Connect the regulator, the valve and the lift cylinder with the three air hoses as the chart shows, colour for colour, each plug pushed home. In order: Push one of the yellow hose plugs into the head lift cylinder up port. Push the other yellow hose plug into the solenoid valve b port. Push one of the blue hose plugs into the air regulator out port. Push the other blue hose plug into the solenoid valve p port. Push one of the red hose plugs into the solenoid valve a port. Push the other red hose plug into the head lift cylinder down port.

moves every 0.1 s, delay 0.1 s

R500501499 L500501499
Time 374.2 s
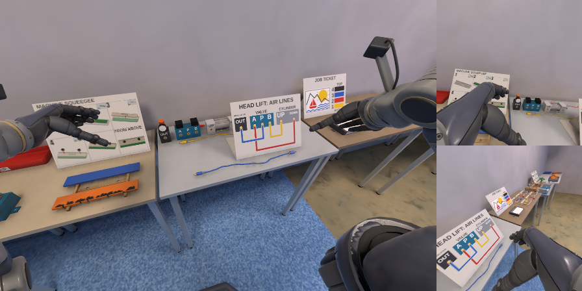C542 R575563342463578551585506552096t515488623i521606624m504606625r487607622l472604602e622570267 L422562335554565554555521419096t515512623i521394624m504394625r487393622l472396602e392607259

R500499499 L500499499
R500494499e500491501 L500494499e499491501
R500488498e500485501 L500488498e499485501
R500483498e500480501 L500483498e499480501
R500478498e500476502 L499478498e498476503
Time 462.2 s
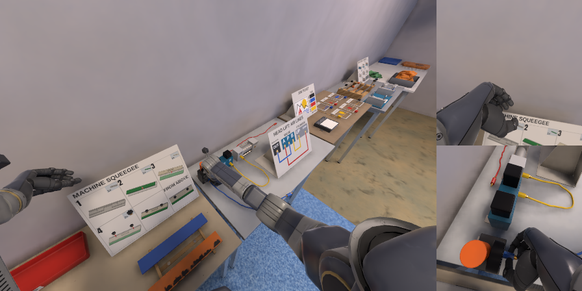C542 R486684378447584504577547543001t516535606i518557608m507545563r490544556l478542551e544622305 L392598321534568564588500453027t515474625i521433625m504433625r488432622l472430609e411631235

Rt503518490i504483489
R500499499t501506497i501493497
Rt500499500i500501500
Rt500498500i500501500
R500500499t500497499i500502499
Rt500496499i500502499
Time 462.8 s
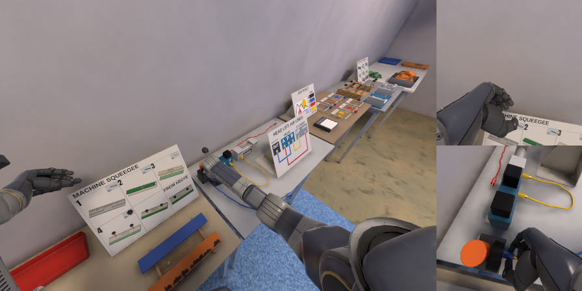C542 R486684379446584504577547543004t516533607i518560609m507545563r490544556l478542551e544621305 L392598321534568565588500453027t515474625i521433625m504433625r488432622l472430609e411631236

Rt500494500i499507499m500499505r500498503l500499504
R501500499t501497500i499507499m500498507r500499503l500499503
R504496499i499504500m500498507r500499505l501498505
R507492498t501500500m499500506r500499503l500500503
R508484497i500499500r500497504l500500503
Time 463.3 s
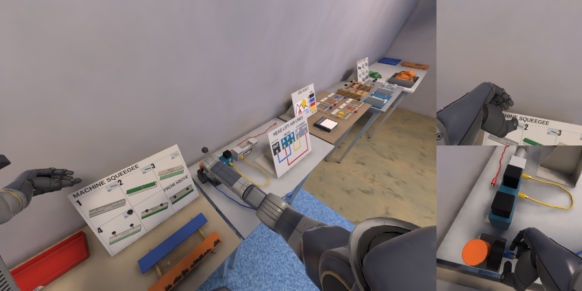C542 R487683379446584504577547543012t517528606i517568607m507543569r490542559l478540554e545621305 L392598321534568565588500453027t515474625i521433625m504433625r488432622l472430609e411631236

R509478497m500501503r500498504l500500503
R507476497l500500502
R504479496r500500502l501500501
R502488497r500500502l501500501
hold
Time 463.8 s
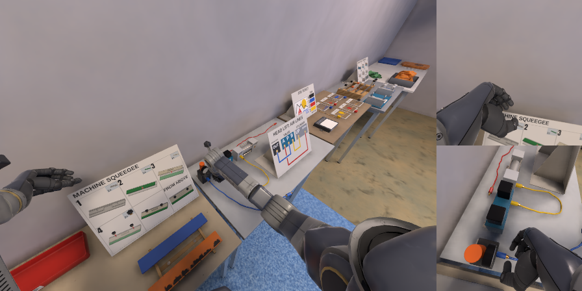C542 R490672377446584504577547544013t517527606i517567608m507543574r490540565l478540558e548622304 L392598321534568565588500453027t515474625i521433625m504433625r488432622l472430609e411631236

R501500499l500499501
hold
hold
Lt500504501i500494502m500503498r500501500
Lt500515502i498482503m501516486r501512493l501505499
Lt500528501i496470500m501523468r502525476l504520489
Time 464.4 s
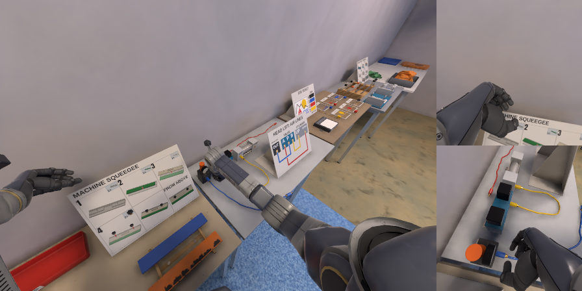C542 R490671377446584504577547543013t517527606i517567608m507543574r490540566l478539560e549622304 L392598321534568565588500453030t515476625i521428627m504435624r488433621l472430609e411631236

Lt500532497i495471496m501517458r502527455l507530471
Lt500523496i496481495m501506467r502513457l505523461
Li498491497m501500484r501503475l502509464
Lm501500494r500497491l501502482
Lr500499496l500500495
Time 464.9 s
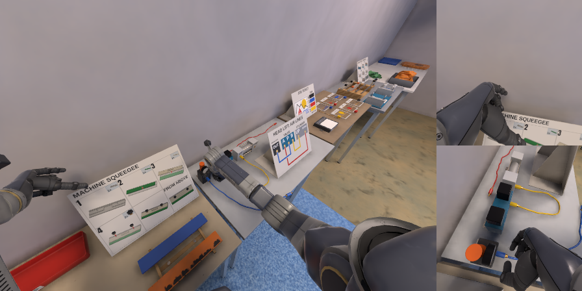C542 R490671377447584504577547543013t517527606i517567608m507543574r490540566l478539560e549622304 L392598321534568565588500453071t515511623i515394623m506456577r490461570l479461564e411631236

Lr500500498l500500498
Lm500500499r500500498
Lr500500499
Ll500500499
R502499499t500499500i500501500
R506494498502499499500
R513486496504499499500
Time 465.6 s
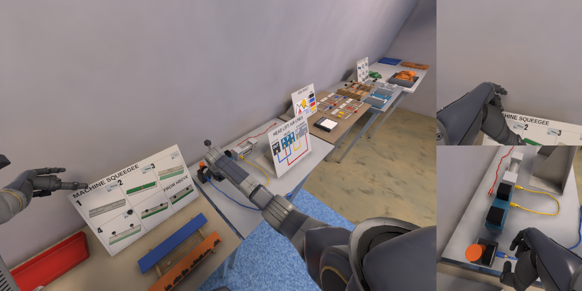C542 R490670377447584504577546544013t517527606i517567608m507543574r490540566l478539560e549622304 L392598321534568565588500453072t515512623i515394623m506456574r490460567l479461560e411631236

R521477494506498499500e519505492
R528469492508496498500e524506489
R532464490509495498500e524508486
R533462490510495498500e522508484
R533462491511495498500e520507484
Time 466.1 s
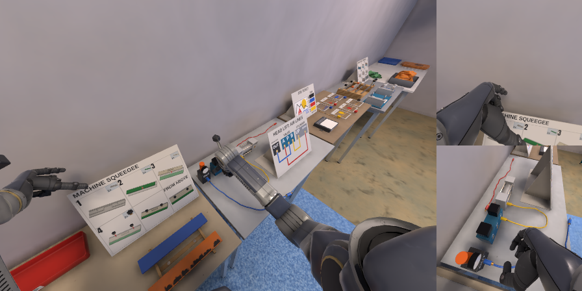C542 R502656374449585512576538553014t517526606i517568608m507543574r490540566l478539560e559626298 L392598321534568565588500453072t515512623i515394623m506456574r490460567l479461560e411631236

R533462491511495499500e519505484
R534462490510495499500e518504484
R534462490510495499500e516504485
R534462490511494500500e515503486
R533463491511494500500e515502487
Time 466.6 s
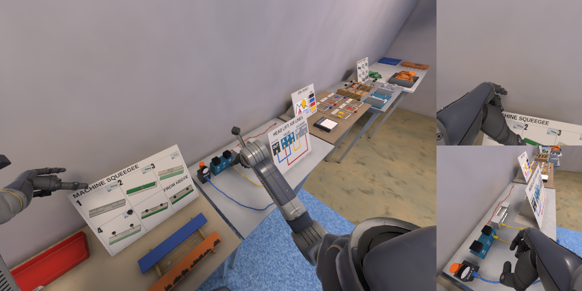C542 R522633370449582526570523567014t517526606i517568608m507543574r490540566l478539560e569630288 L392598321534568565588500453072t515512623i515394623m506456574r490460567l479461560e411631236

R533462491511494501500e514500488
R533462491511493501500e514499490
R534462490511493501500e515497491
R533463490510493502500
R531464491510494502500
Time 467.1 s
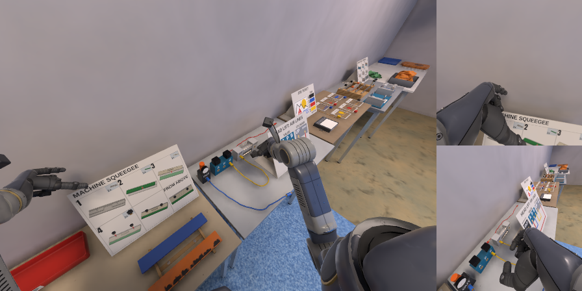C542 R540611365444575535561509579014t517526606i517568608m507543574r490540566l478539560e577631281 L392598321534568565588500453072t515512623i515394623m506456574r490460567l479461560e411631236

R528468493509494502500
R520477494507495502500
R512487496504497501500
R506495498
R502499499
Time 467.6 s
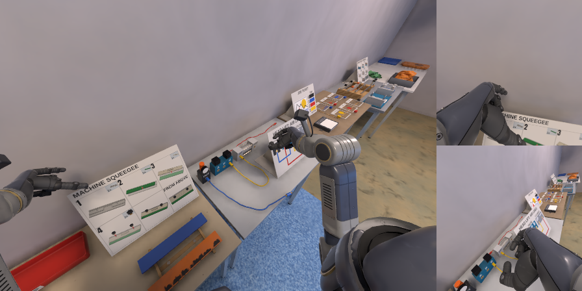C542 R550598363439569539554500584014t517526606i517568608m507543574r490540566l478539560e582629278 L392598321534568565588500453072t515512623i515394623m506456574r490460567l479461560e411631236

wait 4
R500501498
hold
R500501498
hold
hold
R500501499
hold
hold
hold
B500499499
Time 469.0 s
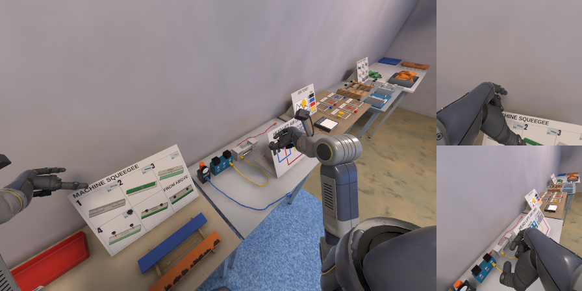C542 R550598363439569539554500584014t517526606i517568608m507543574r490540566l478539560e582629278 L392598321534568565588500453072t515512623i515394623m506456574r490460567l479461560e411631236

B498492496
B495481492
B492469487
B490458482
B487450478
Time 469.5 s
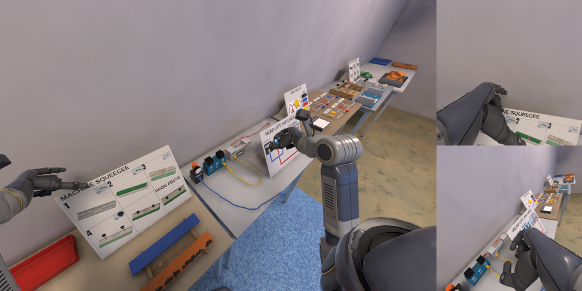C542 R551597363439569539554500584014t517526606i517568608m507543574r490540566l478539560e585629278 L393598321535568565588500453072t515512623i515394623m506456574r490460567l479461560e414631236

B486444476
B485441475
B485440474
B485442475
B486447477
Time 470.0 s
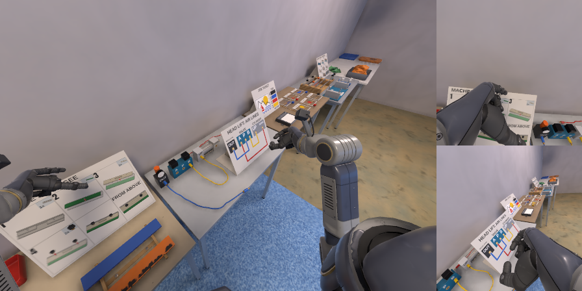C542 R550598363438569539554500584014t517526606i517568608m507543574r490540566l478539560e578629279 L392598321534568565588500453072t515512623i515394623m506456574r490460567l479461560e407631235

B488453479
B490461483
B493472488
B496484493
B501493496
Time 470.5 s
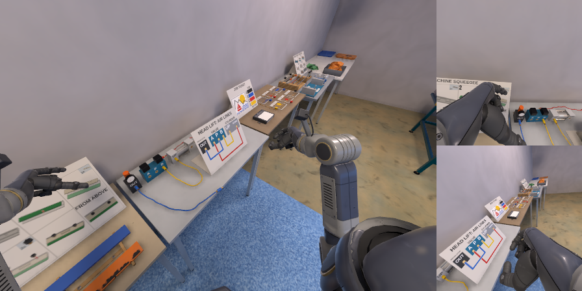C542 R550598363438568539554501584014t517526606i517568608m507543574r490540566l478539560e578629278 L391597321534569564588501453072t515512623i515394623m506456574r490460567l479461560e407631235

B509494494
B520486486
B531476477
B540469471
L510500508 B545465468
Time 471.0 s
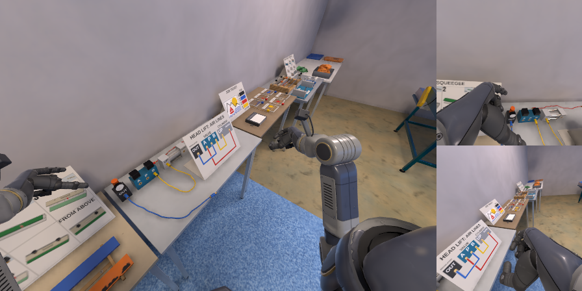C541 R551597364439569540554499584014t517526606i517568608m507543574r490540566l478539560e583629279 L393598322535568565588500453072t515512623i515394623m506456574r490460567l479461560e412631235

B546463466
B544465468
B538469472
R498498493501500500500 B530476477
B521483484
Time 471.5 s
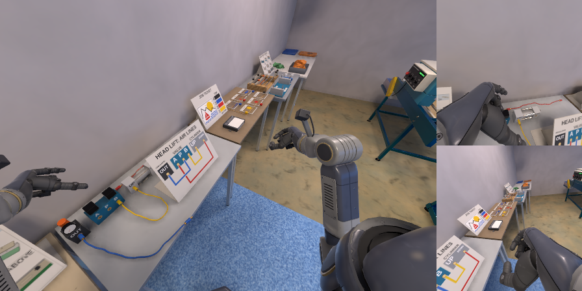C542 R550598362438568539554501584014t517526606i517568608m507543574r490540566l478539560e580629276 L392598320534569564588500453072t515512623i515394623m506456574r490460567l479461560e409631232

B510493493
hold
R497498495
hold
hold
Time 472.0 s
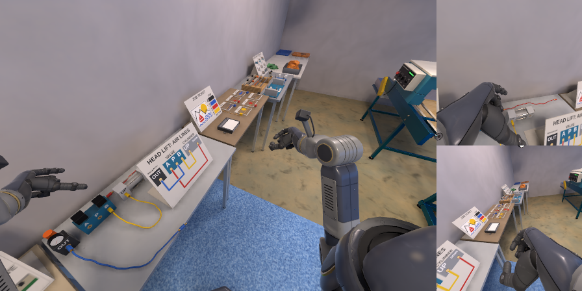C542 R550597362438568539554500584014t517526606i517568608m507543574r490540566l478539560e582629278 L392597321534568565588500453072t515512623i515394623m506456574r490460567l479461560e411631236

hold
hold
hold
hold
hold
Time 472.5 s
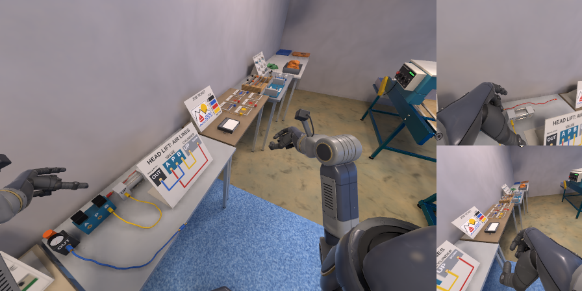C542 R550598363438568539554500584014t517526606i517568608m507543574r490540566l478539560e582629278 L392598321534568564588500453072t515512623i515394623m506456574r490460567l479461560e410631236

hold
hold
hold
hold
hold
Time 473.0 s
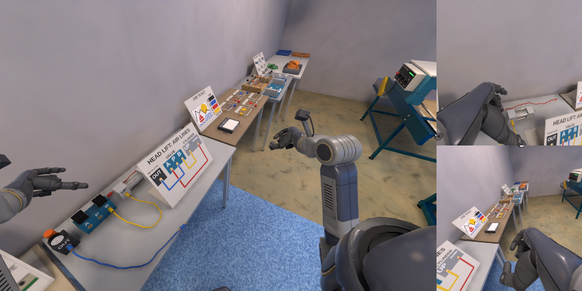C542 R550598363438568539554500584014t517526606i517568608m507543574r490540566l478539560e582629278 L392598321534568565588500453072t515512623i515394623m506456574r490460567l479461560e411631236

Le502500508
Le510503517
Le515504522
L501501500e516503523
Le516501522
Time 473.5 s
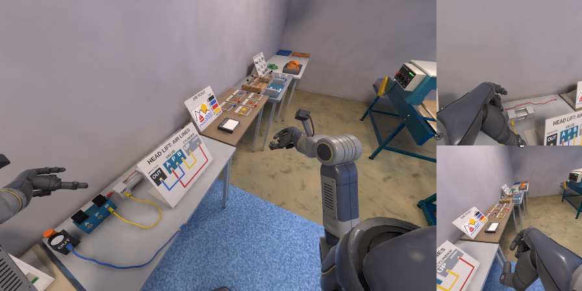C542 R550597363438568539554500584014t517526606i517568608m507543574r490540566l478539560e582629278 L392597321534568565588500453072t515512623i515394623m506456574r490460567l479461560e415633242

Le516500522
Le516499522
Le516498522
Le516497522
Le516496523
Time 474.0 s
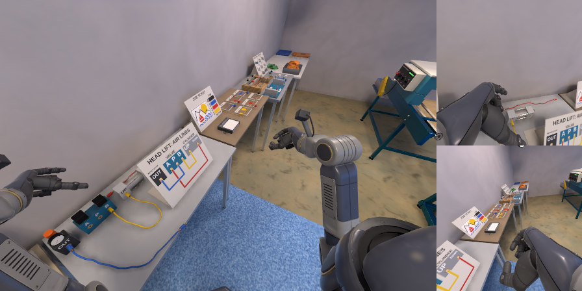C542 R550598363438568539554500584014t517526606i517568608m507543574r490540566l478539560e582629278 L392598321534568565588500453072t515512623i515394623m506456574r490460567l479461560e425634252

Le516494524
Le517493524
Le518491524
Le519489525
Le519487526
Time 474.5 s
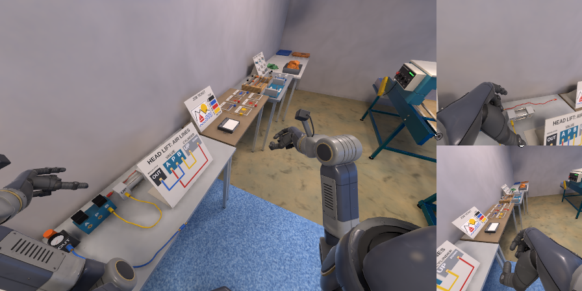C542 R550598363438568539554500584014t517526606i517568608m507543574r490540566l478539560e582629278 L392598321535568565588500453072t515512623i515394623m506456574r490460567l479461560e435631264

Le520485527
Le521482528
Le521478528
Le521475527
Le521472527
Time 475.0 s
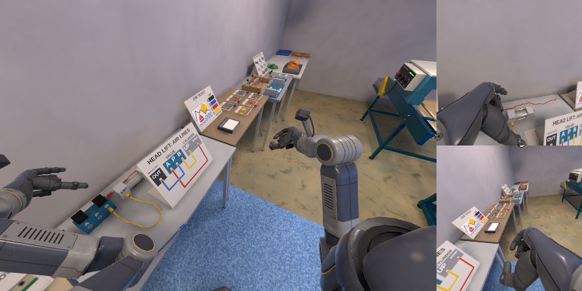C542 R550598363438568539554500584014t517526606i517568608m507543574r490540566l478539560e582629278 L392598321535568565588500453072t515512623i515394623m506456574r490460567l479461560e447623277

Le521469527
Le520466526
Le519463524
L499501498e518459522
Le515458519
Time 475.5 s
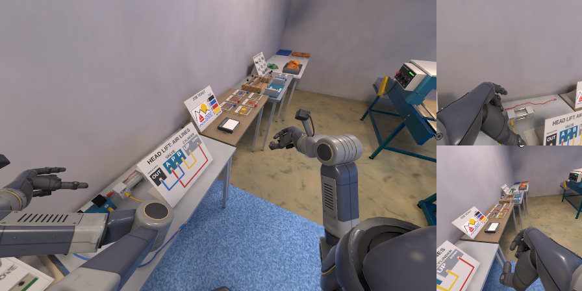C542 R550597363438568539554500584014t517526606i517568608m507543574r490540566l478539560e582629278 L392597321535568565588500453072t515512623i515394623m506456574r490460567l479461560e458606290

Le511469513
L500501499
hold
hold
hold
hold
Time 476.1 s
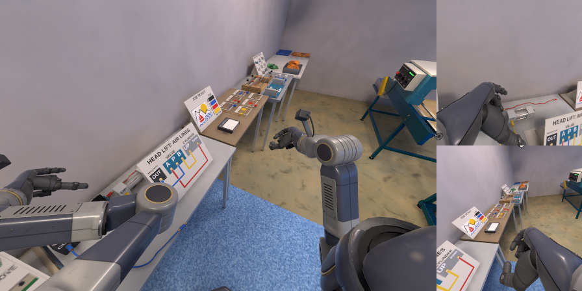C542 R550598363438568539554500584014t517526606i517568608m507543574r490540566l478539560e582629278 L392598321534568565588500453072t515512623i515394623m506456574r490460567l479461560e463594296

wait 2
L505507498499501501500t500490501i500512502
L511515497498501501500t500484501i499519497
L520525497496502502500t500484497i500517495
L527534497495503503500t500488491i500514485
L532540497494504503500t501488483i501512486e541521469
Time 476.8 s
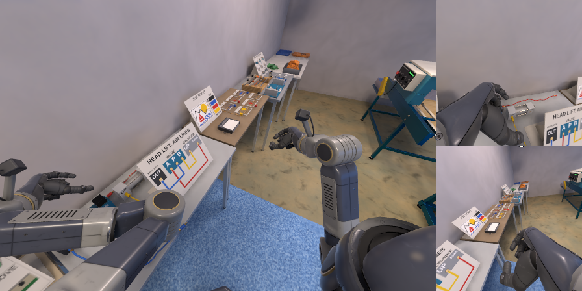C542 R550598363438568539554500584014t517526606i517568608m507543574r490540566l478539560e582629278 L397604320534571561587500451048t515497623i515413621m506456574r490460567l479461560e470599292

L534542496494503503500t501490486i501510490e543518462
L534542496494503503500t501488491i502510497e543516456
L534542496495503504500t501489497i501505499e540511452
L534543496495503504500t500495499i500505500e537505452
L534543496494504503500t500499500i500502500e533500454
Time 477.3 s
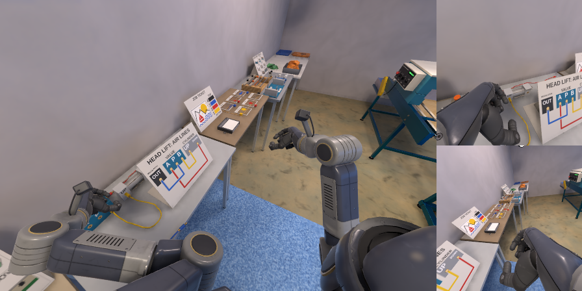C542 R550598363438568539554500584014t517526606i517568608m507543574r490540566l478539560e581629278 L415626319533579552584501446021t517478606i517430608m506456574r490460567l479461560e492609269

L534543497494504503500e530495456
L534543497495503504500t500499500e525490459
L534543497495503504500i500503499r500500499l500500499
L534542496495503504500t500493498i501508497m500500498r500500497l501499498
L534542496495503504500t500498500i500502500m499500500r500500499l500500499
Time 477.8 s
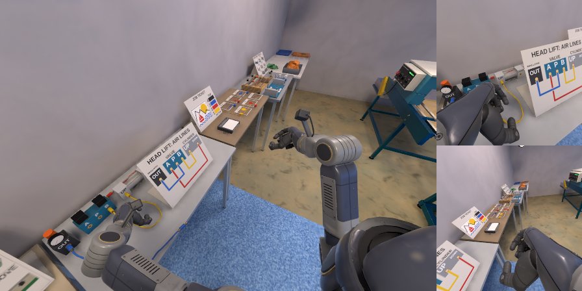C542 R550598363438568539554500584014t517526606i517568608m507543574r490540566l478539560e581629278 L434649318530586542580501441017t517476606i517432607m506456574r490460566l478461560e507607245

L534542496494503504500i499497501m500500501r500500501
L532541497494504504500m500500501l500500501
L529538497495504504500
L522529497496502503500
L515518498497501502500
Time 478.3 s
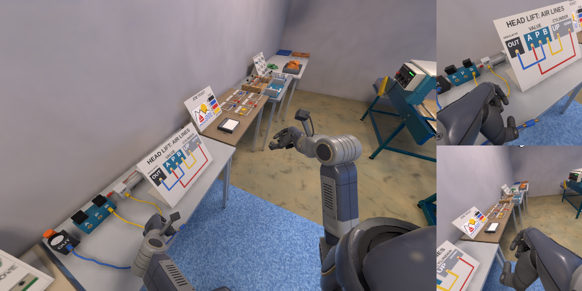C542 R550598363438568539554500584014t517526606i517568608m507543574r490540566l478539560e581629278 L451672316526592531576500435015t517474606i517432607m506456574r490460566l479461559e512602233

L507509498
hold
L499501499
hold
hold
hold
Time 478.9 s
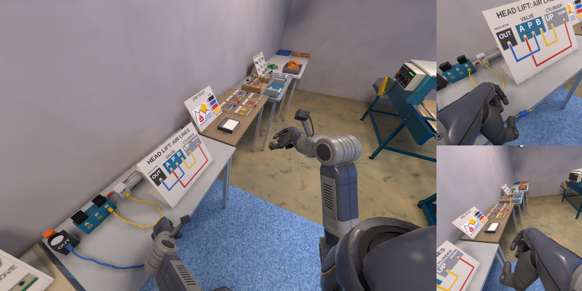C542 R550598363438568539554500584014t517526606i517568608m507543574r490540566l478539560e581629278 L456677315524593528576500435015t517474606i517432607m506456574r490459566l479461560e513601233

hold
L498501499
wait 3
L501507502500501500500
L503515505500502500500
L505523508
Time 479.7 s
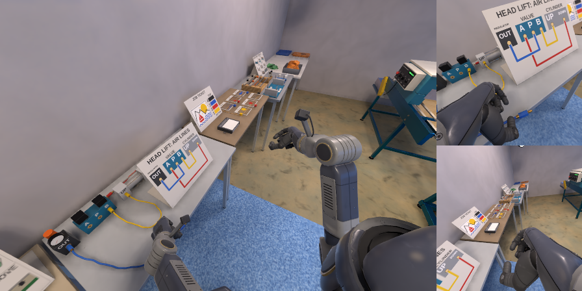C542 R550598363438568539554500584014t517526606i517568608m507543574r490540566l478539560e581629278 L455678316525593528575500434015t517474606i517432607m506456574r490459566l479461560e512602234

L506528510501501500500
L505525509501501500500
L503519505
L502512502
L501507500
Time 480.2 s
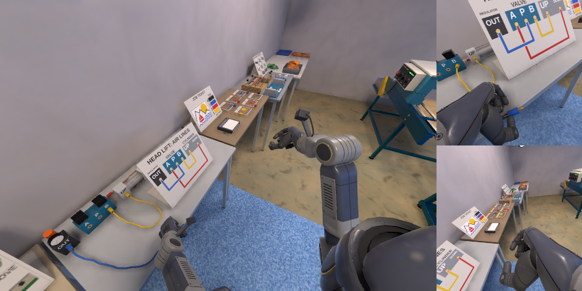C542 R550598363438568539554500584014t517526606i517568608m507543574r490540566l478539560e581629278 L458689321525593528574500432015t517474606i517432607m506456574r490459566l479461560e508608235

L500504499
hold
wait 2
L499502499
hold
Li500500501
